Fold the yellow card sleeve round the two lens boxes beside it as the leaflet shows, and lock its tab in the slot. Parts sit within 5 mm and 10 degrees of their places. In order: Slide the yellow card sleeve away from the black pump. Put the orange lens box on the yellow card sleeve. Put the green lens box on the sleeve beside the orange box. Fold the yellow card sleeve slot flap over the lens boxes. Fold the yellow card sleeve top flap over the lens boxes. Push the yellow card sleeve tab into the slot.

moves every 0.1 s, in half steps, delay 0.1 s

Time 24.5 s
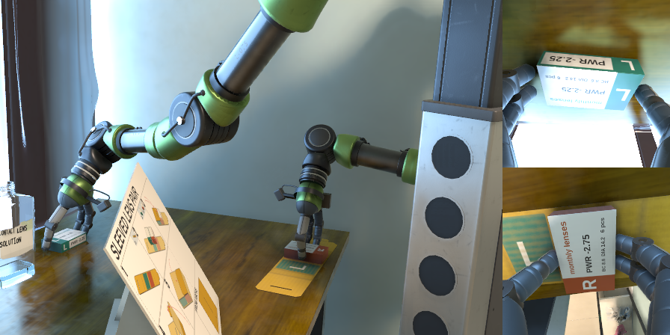C514 R538626582500600500535500594051t500466645i512534647m488534647e622569562 L400627586471595512462500407102t500560646i512441647m488441647e482548537

hold
Rt500504500i500496500m500496500 Lt500492500i500509500m500508500
Rt500501500i500499500m500499500 Lt500488500i500512500m500512500
Rt500498500i500502500m500502500 Lt500488500i500512500m500512500
Rt500497500i500503500m500503500 Lt500494500i500501500m500504500
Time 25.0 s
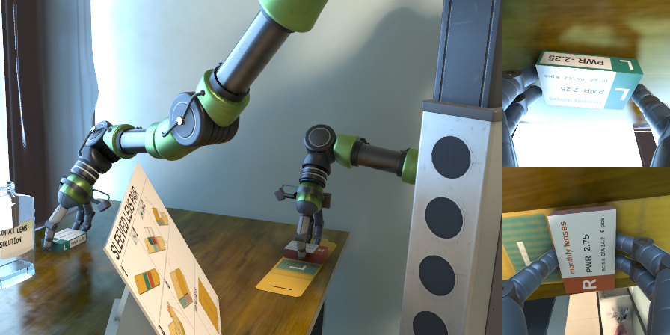C514 R538626582500600500535500594053t500465645i512535647m488535647e622569562 L400627586471595512462500407085t500551645i512450646m488449647e482548537

Rt500496500i500504500m500504500 Lt500498500i500502500m500500501
Rt500492500i500507500m500507500 Lt500495500i500505500m500503500
Lt500492500i500508500m500506500
hold
Lt500490500i500510500m500508500
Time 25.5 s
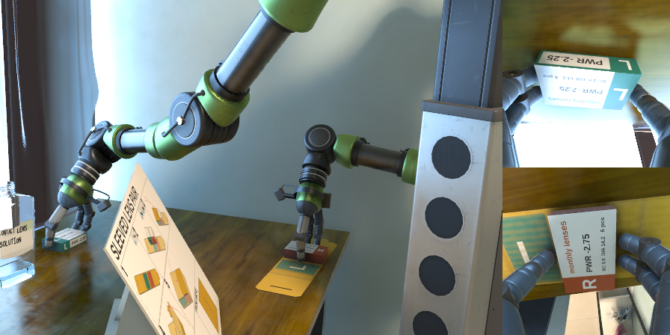C514 R538626582500600500535500594067t500457645i512542647m488542647e622569562 L400627585471595512462500407084t500550645i512450646m488450647e482548537

Lt500490500
hold
hold
R501496498 L501494498
R501488498e497490501 L501486498e499488502
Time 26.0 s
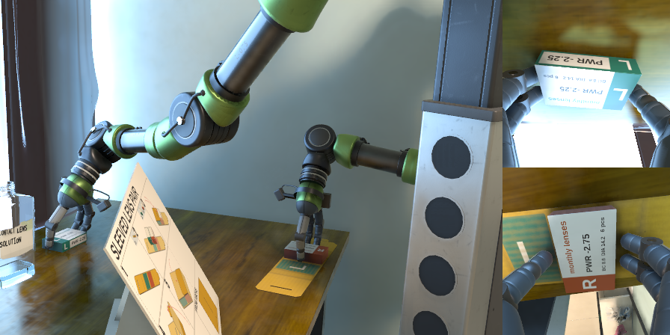C514 R538626582500600500535500594069t500456645i512542647m488543647e622569562 L400627586471595512462500407083t500550645i512451646m488450647e482548537

R501474498e497476501 L501472498e499474502
R502460501e497462501 L503458499e499460502
R503448499e497454501 L503446499e500454500
R503442499e497452501 L504442498e501452498
R501442498e497450501 L501442498e500452500
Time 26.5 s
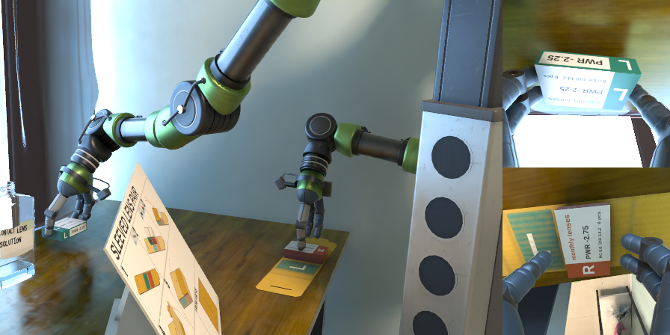C514 R538617583500600500535500594069t500456645i512542647m488543647e622561562 L400617586471595512462500407083t500550645i512451646m488450647e483541537

R501448498e496452502 L501446498e500450500
R501454498e496452502 L501450498e497450501
R501454498e497452501 L503450499e499450502
R503452499e497452501 L503450499e499450502
R503452499e497452501 L503452499e498448503
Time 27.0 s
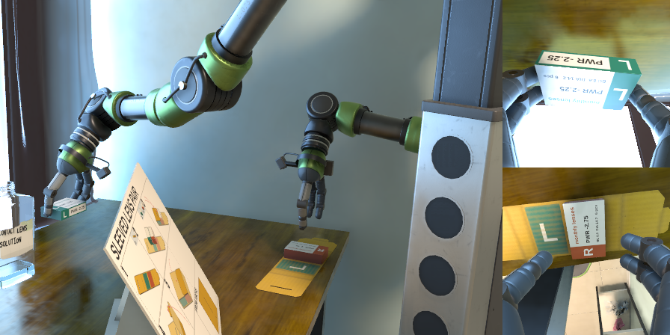C514 R538607582500600500535500594069t500456645i512542647m488543647e622552562 L400607585471595512462500407083t500550645i512451646m488450647e483532537

R503452499e497452501 L501452498e496448502
R501452498e496452502 L501450498e496448502
R500450500e496452502 L501448498e497450501
R500450500e496452502 L501448498e499450502
R501452498e497452501 L503450499e499450502
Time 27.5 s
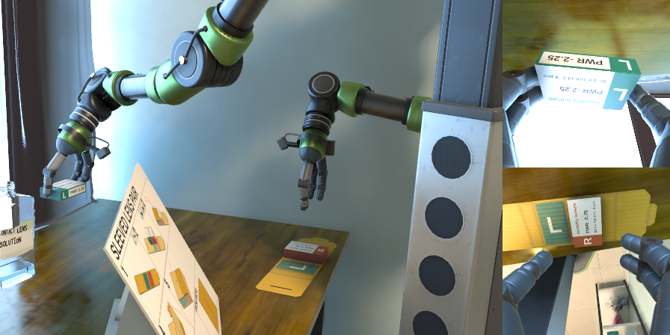C514 R538596583500600500535500594069t500456645i512542647m488543647e622541562 L400596585471595512462500407083t500550645i512451646m488450647e483521537

R503452499e497452501 L503452499e499450502
R503454499e497452501 L503454499e498448503
R503462499e497452501 L501460498e495446504
R501474498e497462501 L501472498e494454506
R501488498
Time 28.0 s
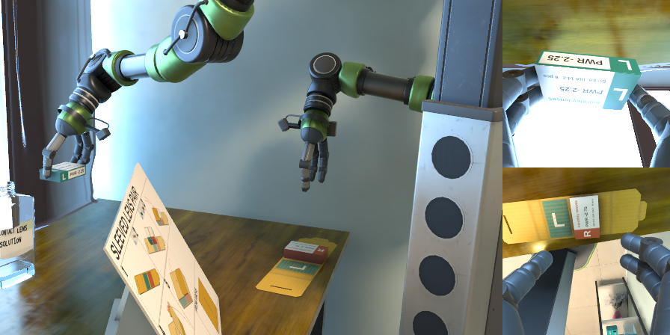C514 R538586583500600500535500594069t500456645i512542647m488543647e622531562 L400586586471595512462500407083t500550645i512451646m488450647e483510537

hold
hold
hold
hold
R506504506499484502500t500503500i500498500m500498500 L529502495501492498500
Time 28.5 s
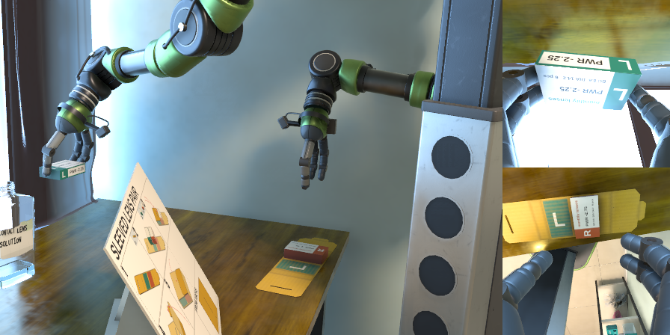C514 R537585583500600500535500594069t500456645i512542647m488543647e622528562 L400586586471595512462500407083t500550645i512451646m488450647e482507537

R507510514496466502500t500511500i500489500m500489500 L559510491501482496500
R502520530497446505500t500512500i500488500m500488500 L598520485500468493500
R492526542500432512500t500512500i500488500m500488500 L624526483501458491500
R472536561509426523500t500511500i500488500m500488500 L642530480501452491500
R455540573515424531500t500503499i500497499m500497499 L648532482501448491500
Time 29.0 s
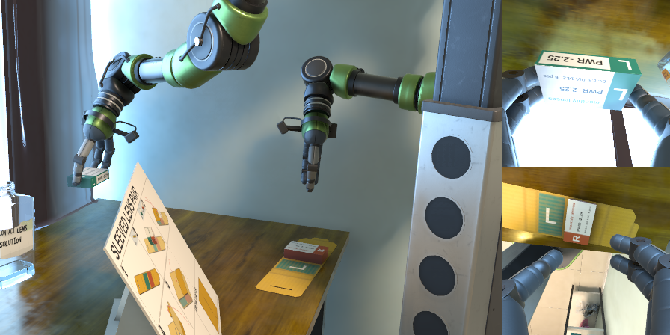C514 R536590590493600499495500600042t500470645i512529647m488529647e614529565 L422590582474596506486502401083t500550645i512451646m488450647e493515533

R451538578522424531500t500502500i500497500m500497500 L647536491506448494500
R459532574526422529500t500501500i500498500m500498500 L645540501514450497500
R473526566528420523500t500505499i500495499m500495499 L644544513520450499500
R488522559528418516500t500500501i500499500m500499500 L644546517523448501500
R500516550525418509500t500503499i500497499m500497499 L645546516521444497500
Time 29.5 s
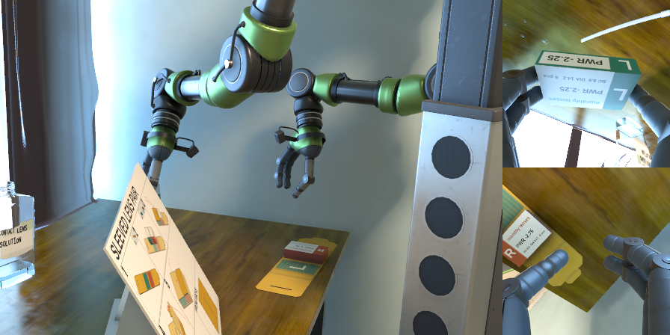C514 R527597606472596505446479581033t500474645i512524646m488525646e606530570 L451599583474596505522511403083t500550645i512451646m488450647e505521527

R512514544523416505500t500501501i500499501m500499501 L646544507518442495500
R524510537517416499500t500502500i500499500m500499500 L646540495511442490500
R532506531513414494500t500505499i500496499m500496499 L646536485505442489500
R544502524509414489500t500501500i500500501m500500501 L646532474497444486500
R556500517503414485500i500501500m500501500 L646526464490448486500
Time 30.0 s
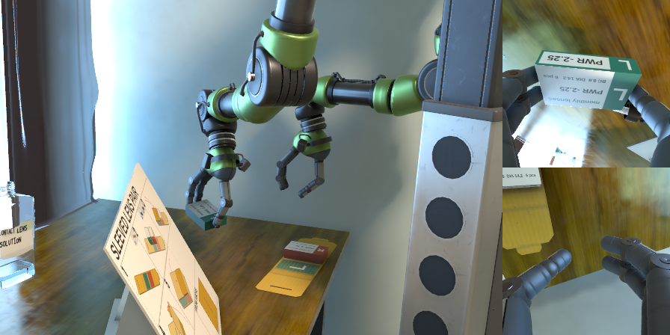C514 R531600615468595498409470527028t500477645i512522646m488522646e603529572 L483608583475597502562517423083t500550645i512451646m488450647e516526519

R568498506495416482500t500498501m500502501 L643522453484452487500
R575498499488418482500i500501500 L640518446479456489500
R570502495486418488500 L638516442475458491500
R557508497487418498500 L636514445476460494500
R537518502492418512500 L624524457482462498500
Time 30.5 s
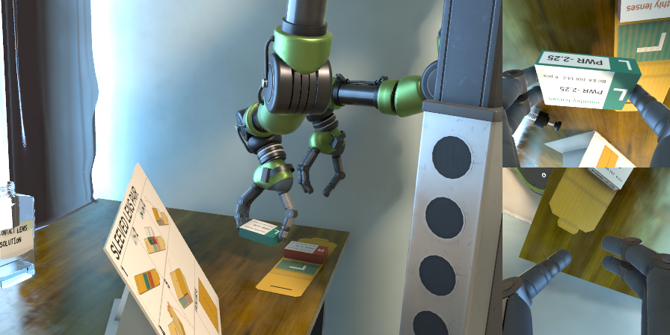C514 R547601616486596477408479466031t500476645i512524647m488524647e605529571 L515613571485597481586503449083t500550645i512451646m488450647e522528512

R521528509499418521500 L606536473490466501500
R510540507501418527500 L568540487494476501500
R504544505500420529500 L532536495
R501540498500432526500 L508524498501496498500
R500528500503450521500
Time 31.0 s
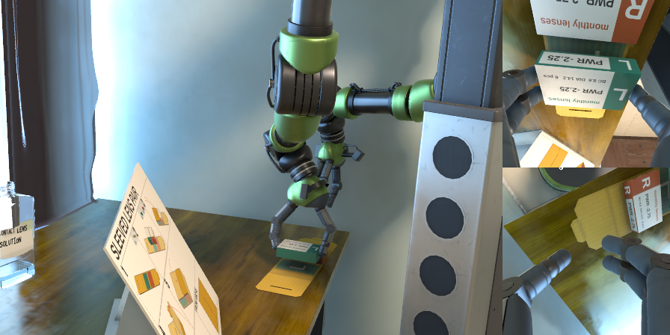C514 R550609617488593465455464418031t500476646i512524647m488524647e611529566 L533621567489595471594500466083t500550645i512451646m488450647e525528512

R499516497503472514500
R501506498
hold
hold
R501498498500500500500
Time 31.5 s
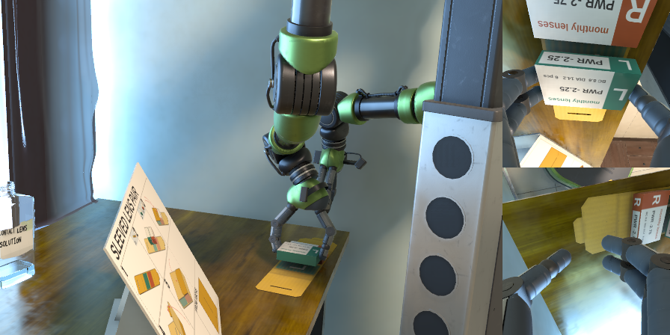C514 R550612617487593465468463413031t500476646i512524647m488524647e612529564 L533621566490595472594500466083t500550645i512451646m488450647e525528512

hold
hold
hold
hold
hold
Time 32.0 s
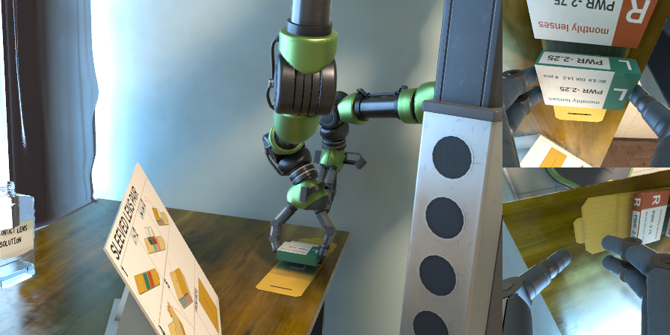C514 R550611617487593465468462413031t500476646i512524647m488524647e612529564 L533621567490595472594500466083t500550645i512451646m488450647e525528512

R499500497
hold
hold
hold
L499508502
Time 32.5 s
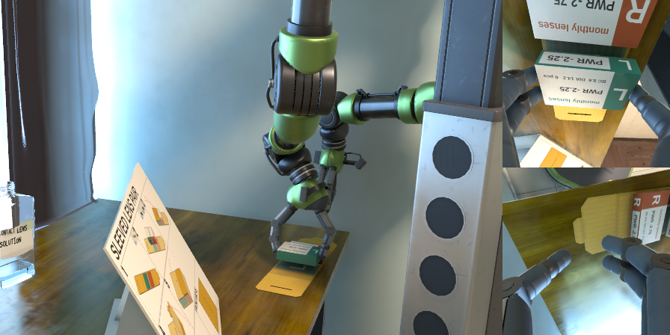C514 R550612617487593465468462413031t500476646i512524647m488524647e612529564 L533621567490595472594500466083t500550645i512451646m488450647e525528512

L498516503
L496520502
L498518499
L501514498
R501498498 L501510498
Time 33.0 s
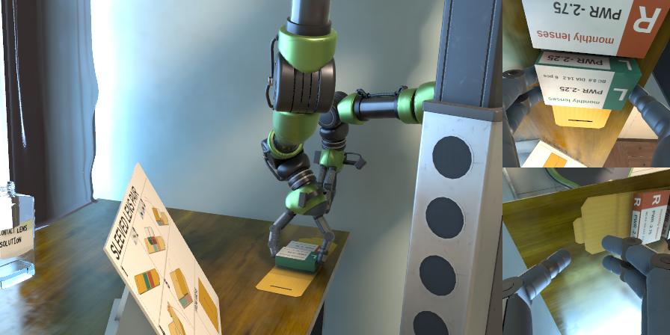C514 R550612617487593465468462413031t500476646i512524647m488524647e612529564 L532625567490595472594500466083t500550645i512451646m488450647e525527515

L501508498
L499506497
hold
hold
hold
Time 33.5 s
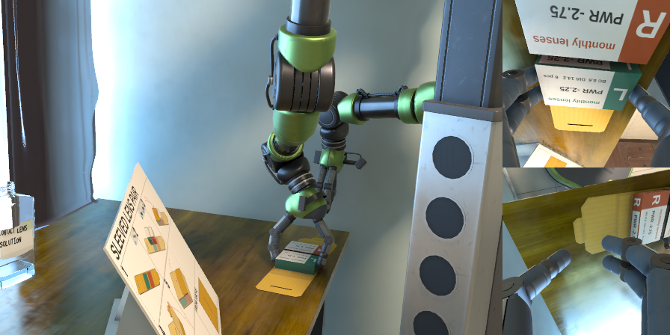C514 R550612617487593465468462413031t500476646i512524647m488524647e612529564 L532626567490595472594500466083t500550645i512451646m488450647e525527516

L501500498t500495500i500505500m500504500
Lt500499500i500500501m500500501
Lt500502500i500498500m500498500
Lt500503500i500497500m500497500
Lt500504500i500497500m500496500
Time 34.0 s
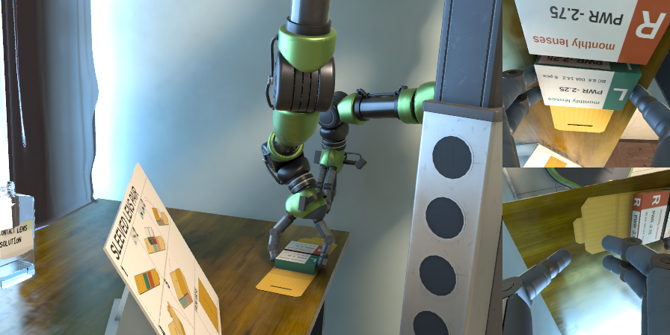C514 R550612617487593465468462413031t500476646i512524647m488524647e612529564 L532626567490595472594500466086t500552645i512449647m488449647e525527516

Lt500508500i500493500m500493500
Li500493500
hold
hold
hold
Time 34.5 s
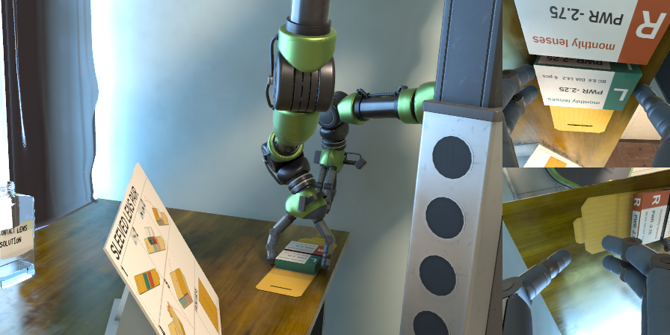C514 R550612617487593465468462413031t500476646i512524647m488524647e612529564 L532627567490595472594500466102t500560645i512441647m488442647e525527516

L501484498
L501458498
L501434498
L499424497
L499436497
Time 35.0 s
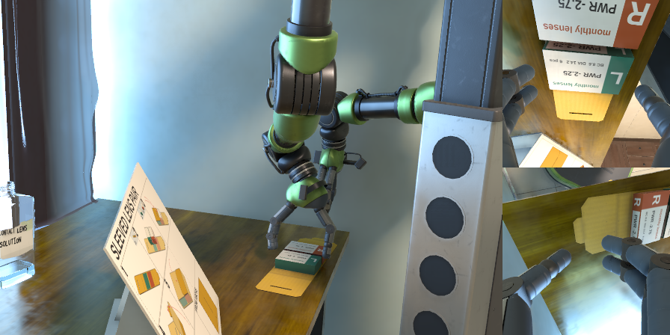C514 R550612617487593465468462413031t500476646i512524647m488524647e612529564 L532619567490595472594500466102t500560645i512441647m488442647e525528512

L499462497
hold
hold
hold
R490500472 L495500490506512494500t500495500i500504500m500503500
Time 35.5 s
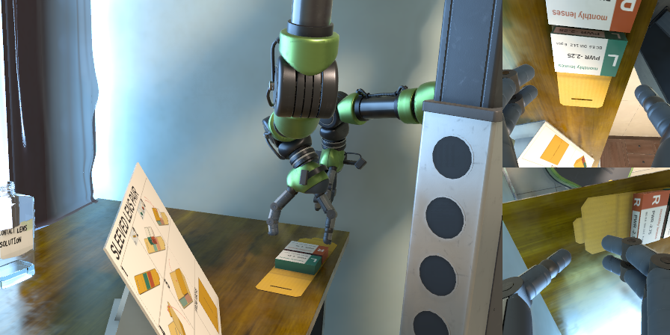C514 R550612617487593465468462413031t500476646i512524647m488524647e612529564 L532612567490595472594500466102t500560645i512441647m488442647e525528508

R481500445 L490502479512526489500t500487500i500512500m500511500
R475500424 L480504465521544483500t500487500i500512500m500511500
R475498424 L472506458528558480500t500487500i500512500m500511500
R482498447 L468508453535566480500t500487500i500512500m500511500
L467510455537570484500t500488500i500512500m500512500
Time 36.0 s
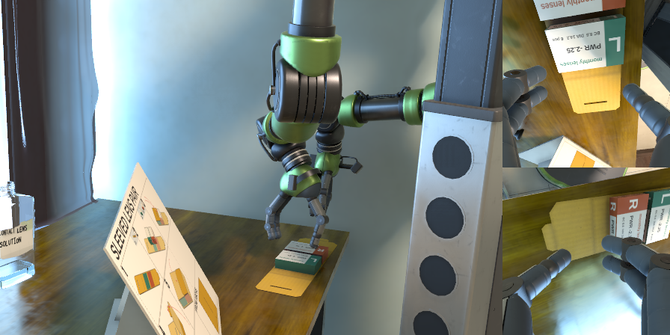C514 R546612605487593465468463413031t500476646i512524647m488524647e616529563 L528613562495599488580497440075t500545645i512454646m488453647e525529500

L471508450535572487500t500488500i500512500m500512500
R501500498 L471506445533574490500t500488500i500512500m500512500
L472506441535574494500t500488500i500512500m500512500
L471508443540572497500t500495500i500511500m500511500
L471508445541570503500t500496500i500505500m500506500
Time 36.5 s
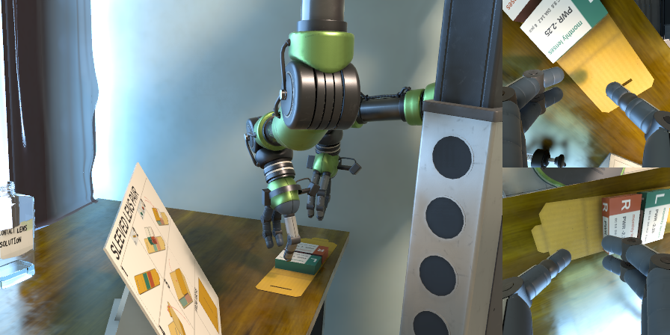C514 R545612603487593465468463413031t500476646i512524647m488524647e617529563 L520615550507598519531516406038t500527645i512473647m488472647e530528477

L469508449543570507500t500499500i500501500m500501500
L471508450544568512500t500495499i500502499m500502499
L472508451543564514500t500500501i500501500m500501500
L477506459538554515500t500497499i500503499m500504499
L482506469530540512500t500495499i500505499m500506499
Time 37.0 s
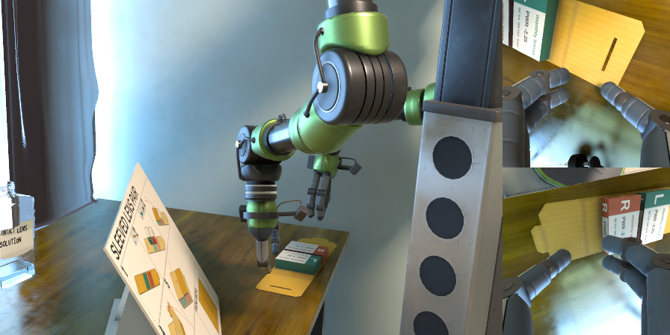C514 R545612603487593465468463413031t500476646i512524647m488524647e617529563 L514617539517588544481547414032t500524645i512476646m488475647e543522461

L490504482518524509500t500501500i500501500m500501500
L495502492508510505500t500502501
Li500498501
hold
hold
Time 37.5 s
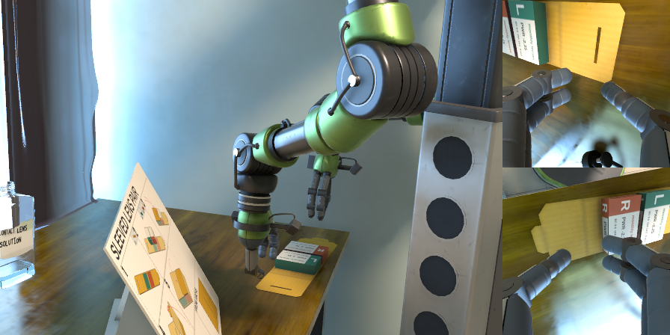C514 R545612603487593465468463413031t500476646i512524647m488524647e617529563 L512617537518585550470553421031t500524646i512477646m488477646e548520459

L501500498
hold
R494506484 L501506498
R483516456 L502520501501500498500
R476528434 L502532501
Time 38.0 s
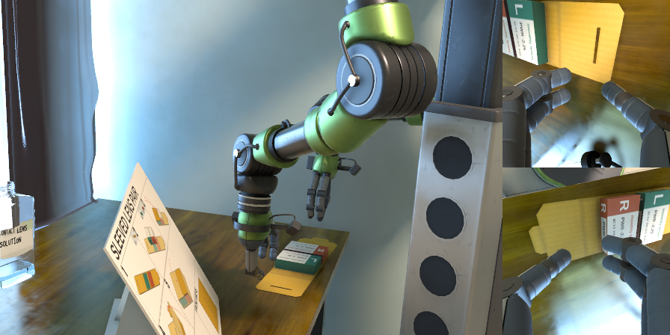C514 R545612602487593465468463413031t500476646i512524647m488524647e617529563 L513618537518585549470553420031t500525646i512477646m488477646e548520459

R475536431 L502534501
R482542447 L503528502500498500500
R489544469 L502520504
R496540488 L502512504
R499532497 L501508506
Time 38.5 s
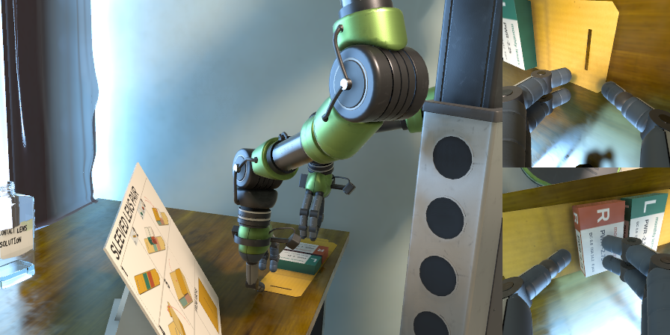C514 R540621590487593465468463413031t500476646i512524647m488524647e616529566 L513625538518585550471553420031t500525646i512477646m488477646e546521462

R500522500
R501516498 L502504504
R503512499 Lt500501500
Rm500499500
R503508499i500499500 Lt500502500
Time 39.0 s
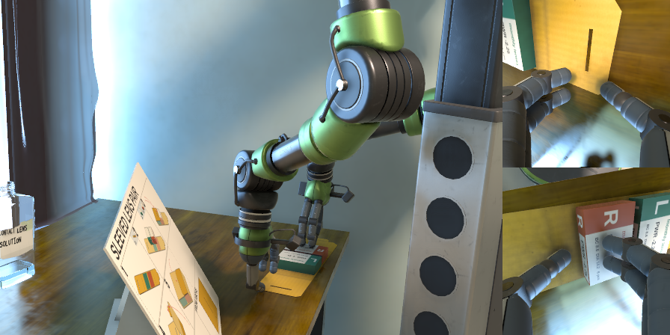C514 R540625590487592464469462413032t500476646i512525646m488525647e614529567 L513625538518585550471553420029t500523645i512477646m488477646e544522462

hold
Rm500498500 Lt500503501
Ri500498500
L501502503t500504501
Ri500497501m500497500 L503500507t500504501
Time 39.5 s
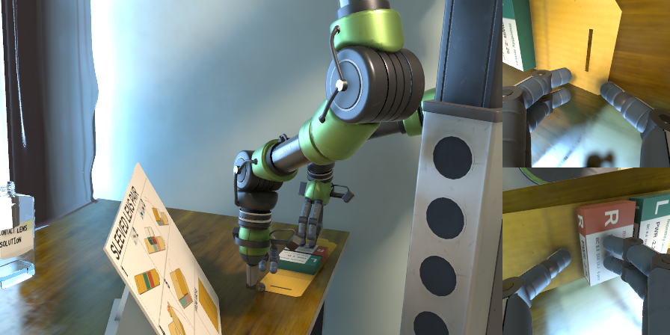C514 R540625590486592464469462413032t500476646i512525646m488525646e614529566 L513625538518585550471553420030t500523645i512477646m488477646e544522462

L505500510
L504502512
Rm500497500 L503500509t500503501
Rm500497500 L503500509
Ri500497500 L503496507
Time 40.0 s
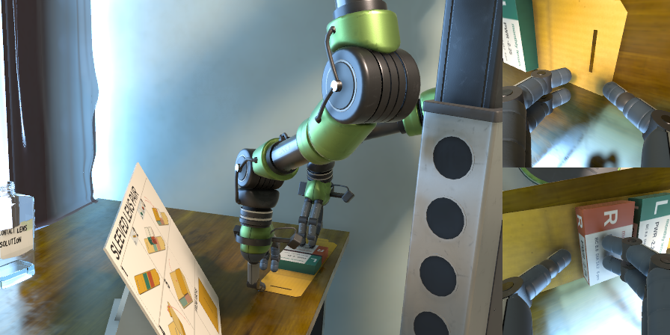C514 R540625590487592464469462413031t500476646i512524647m488524647e614529567 L514625540518585549471553420033t500527645i512477646m488477646e543522462

Rm500497500 L501492506t500501501
L502484504t500499501
L502476504
L502470504t500496500
L503466507t500495499
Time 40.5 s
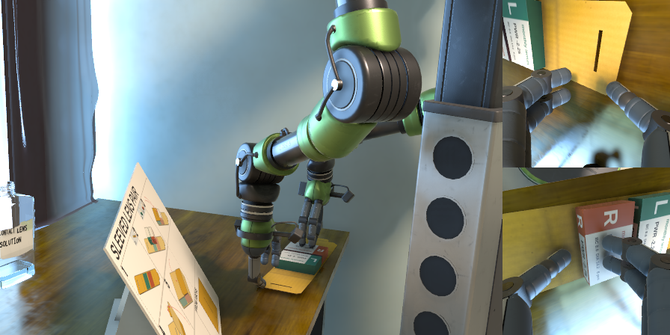C514 R540625590487592464469462413031t500476646i512524647m488524647e614529566 L514622540518585550471553420036t500530647i512477646m488477646e543522461

Rm500496500 L504464512t500494499
L506462516t500493499
L507462522
L509464527t500492498
L511466531t500492498
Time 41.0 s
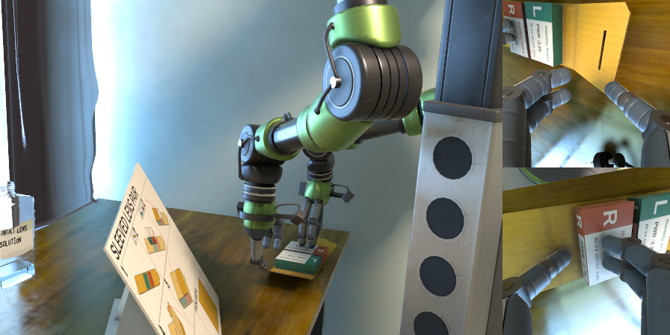C514 R540625590487592464469462413031t500476646i512523647m488524647e614529566 L515613542518585549471553420034t500528647i512477646m488477646e543521458

L513468535t500492498
L513470539
L514474540t500497499
L514478540
L515482543t500501500
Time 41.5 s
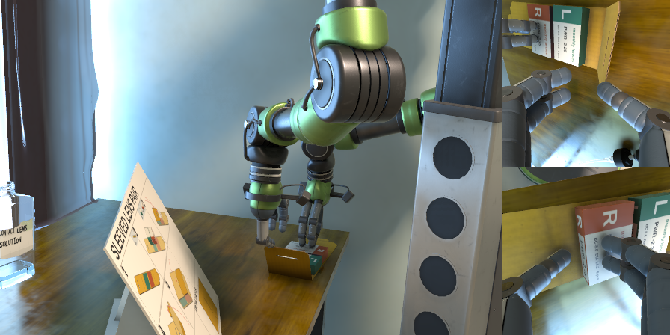C514 R540625590486592464469462413031t500476646i512524647m488524647e614529566 L518606550518585550471553420026t500520644i512477646m488477646e537522459

Rm500497499 L514486540t500502501
L515490539t500503501
L511494531t500504501
Lt500505501
L499496494t500505502
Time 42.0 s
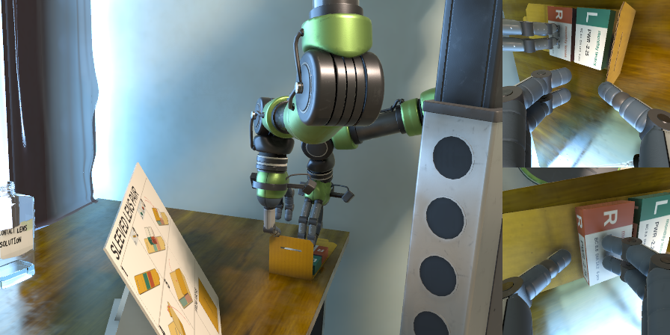C514 R540625590487592464469462413031t500476646i512524646m488524646e614529566 L520604558518585550471553420028t500521644i512477646m488477646e533524463

L489488469t500505502
L482492447
Rm500496500 L477504437
L478522435t500499499
Ri500496501 L477538440
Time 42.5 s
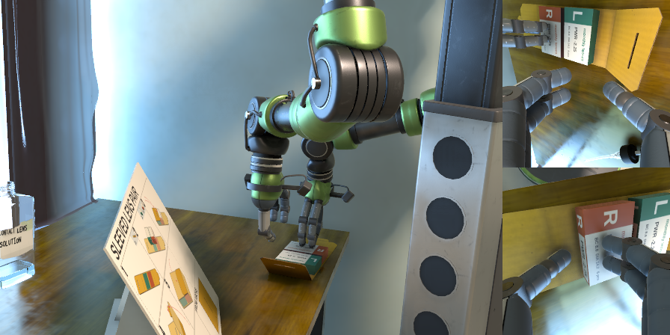C514 R540625590487592464469462413031t500476646i512524646m488524646e614529567 L517603549519585550471553420033t500526646i512477646m488477646e537521458

L483550449
L486560462
Rm500496499 L492554476
Ri500497500 L496534488
L498512496
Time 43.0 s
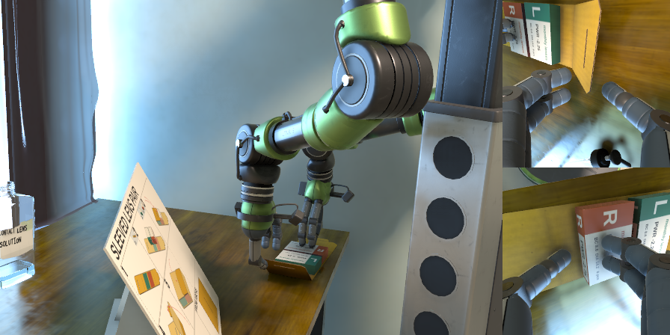C514 R540625590487592464469462413031t500476646i512524647m488523647e614529567 L514614539519584550471554421031t500525645i512477646m488477646e546520458

hold
hold
hold
Ri500497500
hold
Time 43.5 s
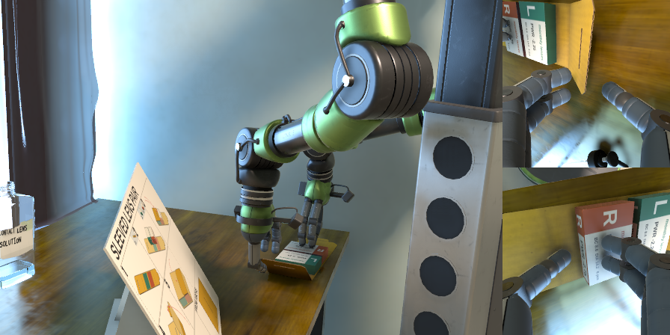C514 R540625590487592464469462413030t500476646i512524647m488523647e614529567 L514615539518585550471553420031t500525645i512477646m488477646e546520458

L499500504
hold
Rm500497500
hold
hold
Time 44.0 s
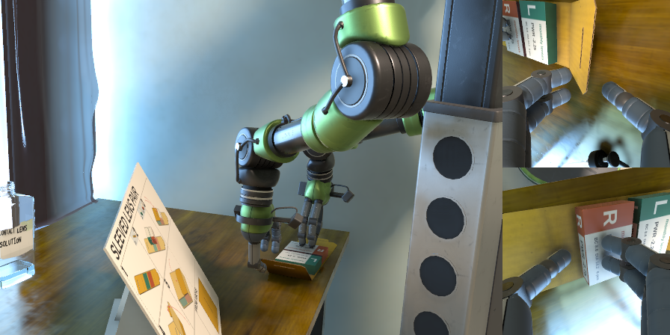C514 R540625590487592464469462413031t500476646i512524647m488523647e614529567 L514615540518585550471553420031t500525645i512477646m488477646e546520458

Ri500497499 L504504512
Rm500498499 L510508525503500499500
L514522540507500497500
L518534550509500497500
Rm500498500 L520542554512500496500
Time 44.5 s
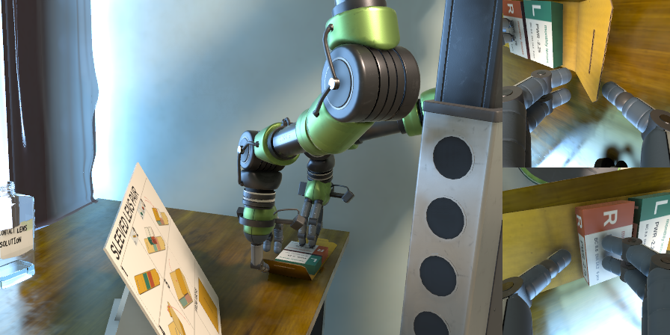C514 R540625590487592464469462413031t500476646i512524646m488523646e614529567 L515618544519583552472555422031t500525645i512477646m488477646e542521459

L521540556513500494500
L519528551516500494500
Ri500496501m500498501 L517512544513500494500
L513496535500500500500
L510486528485500505500
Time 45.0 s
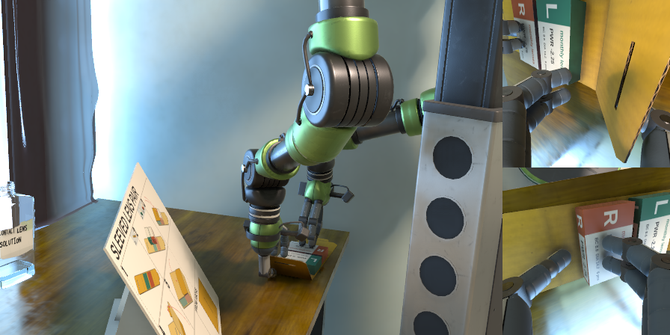C514 R540625590487592464469462413031t500476646i512524646m488524646e614529566 L520624556522577560474564428032t500525645i512477646m488477646e536524466

Ri500496500 L510482525475500510500t500499500
L509484523466502511500
L508486524462502514500
L509486527464500512500t500498500
L509478523473500509500
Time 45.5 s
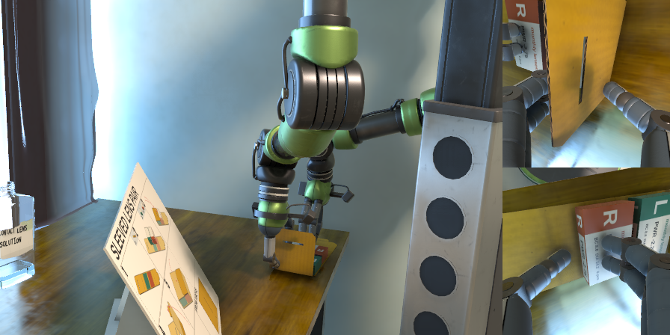C514 R540625590487592464469462413031t500476646i512524647m488523647e614529566 L521621561515590541469544416033t500526646i512477646m488477646e529527474

L507470519485500505500t500497500
L504458512503500499500
L503454509519500493500
L503456509531500489500t500498499
L506462513536500488500
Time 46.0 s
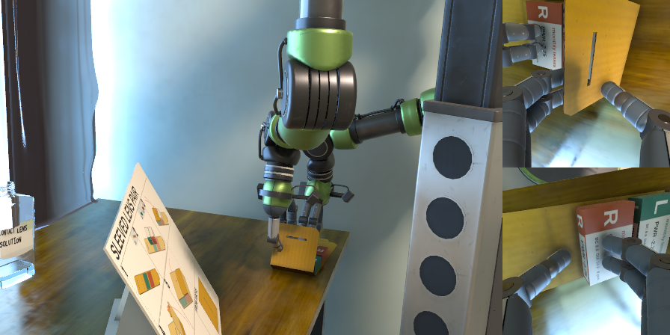C514 R540625590487592464469461413031t500476646i512524647m488523647e614529566 L523612565516589542470545416030t500524646i512477646m488477646e528527475

L507474519538500486500
L509486523538500486500
Ri500496499 L508494524538500486500
L509496523538500486500
L507496519532500487500t500501500
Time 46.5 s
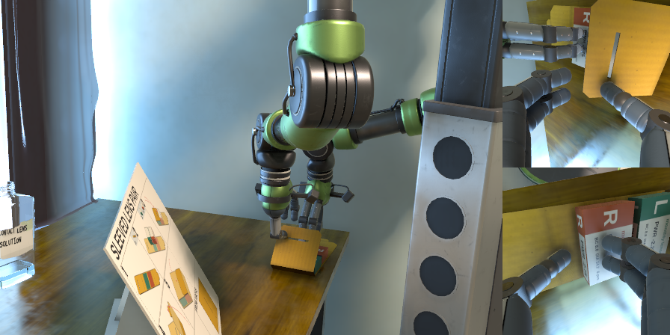C514 R540625590486592464469462413031t500476646i512524647m488523647e614529566 L524608570524573564475568431030t500523645i512477646m488477646e531526468

L506498513524500492500
Ri500495499
Rm500499500 L502500504506500499500
L501500503t500501501
hold
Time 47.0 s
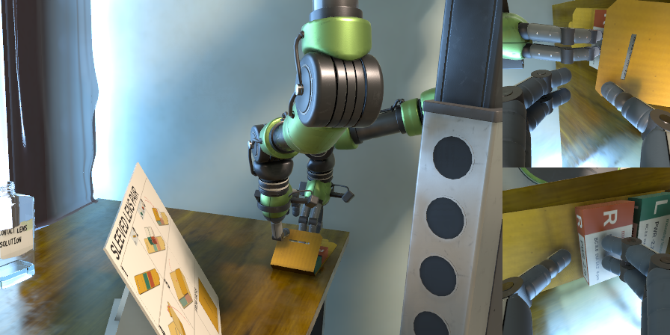C514 R540625590486592464469462413031t500476646i512524646m488523646e614529566 L525608572527563573478578441031t500524645i512477646m488477646e533525465

hold
hold
hold
L494514487503500499500
Ri500495500 L491528473
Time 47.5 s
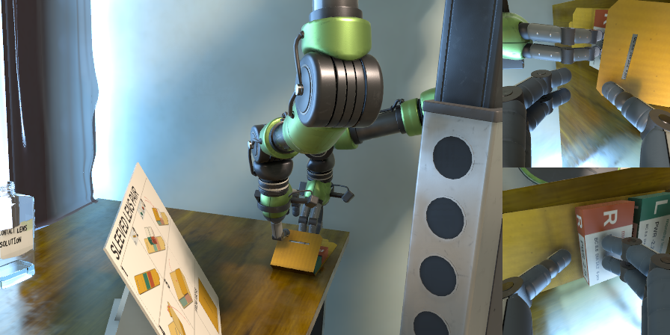C514 R540625590486592464469462413031t500476646i512524646m488523646e614529566 L525608572527563573478578441031t500525646i512477646m488477646e533525465

Rm500499501 L495538461
L498538458501500498500
L505538456
L507536457t500500499
L507534457496500502500
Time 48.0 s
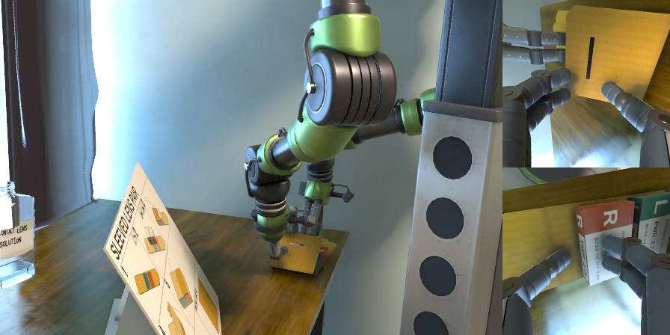C514 R540625590486592464469462413031t500476646i512524647m488523647e614529566 L525616563528561574479579442031t500524646i512477646m488477646e537523462

L504532457491500503500
L502534468481500507500
Ri500495499 L499532480475500510500
L499522497477500509500
L502512508484500506500
